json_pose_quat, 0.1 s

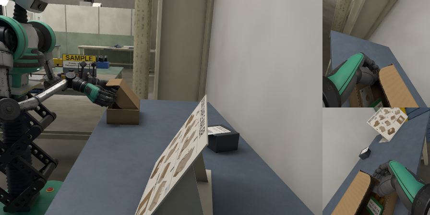R 492 -107 942, 89 33 -32, 30 -94 -15, 25, tips 15 26 124, 22 66 125, 4 67 125, -12 68 121, -27 70 110. L 520 107 932, 91 -31 -29, -28 -95 15, 0, tips 14 -39 124, 21 -54 126, 4 -54 127, -13 -53 122, -28 -49 109. Base. Camera 607 -1385 1232, 10 96 -26, 99 -8 6
{"right": {"position": [0.492, -0.107, 0.942], "rotation": [0.150, -0.809, -0.081, -0.562], "gripper": 0.025, "thumb": [0.015, 0.026, 0.124], "index": [0.022, 0.066, 0.125], "middle": [0.004, 0.067, 0.125], "ring": [-0.012, 0.068, 0.121], "little": [-0.027, 0.070, 0.110]}, "left": {"position": [0.520, 0.107, 0.932], "rotation": [0.143, 0.799, -0.072, 0.580], "gripper": 0.000, "thumb": [0.014, -0.039, 0.124], "index": [0.021, -0.054, 0.126], "middle": [0.004, -0.054, 0.127], "ring": [-0.013, -0.053, 0.122], "little": [-0.028, -0.049, 0.109]}, "base": [0.000, 0.000, 0.000]}

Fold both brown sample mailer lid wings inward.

{"right": {"position": [0.487, -0.128, 0.946], "rotation": [0.147, -0.822, -0.138, -0.533], "gripper": 0.048, "thumb": [0.015, 0.013, 0.124], "index": [0.021, 0.081, 0.125], "middle": [0.003, 0.082, 0.124], "ring": [-0.012, 0.081, 0.121], "little": [-0.027, 0.084, 0.109]}, "left": {"position": [0.521, 0.105, 0.930], "rotation": [0.147, 0.800, -0.074, 0.577], "thumb": [0.015, -0.051, 0.120], "index": [0.020, -0.042, 0.121], "middle": [0.004, -0.047, 0.123], "ring": [-0.012, -0.052, 0.122], "little": [-0.028, -0.048, 0.109]}}
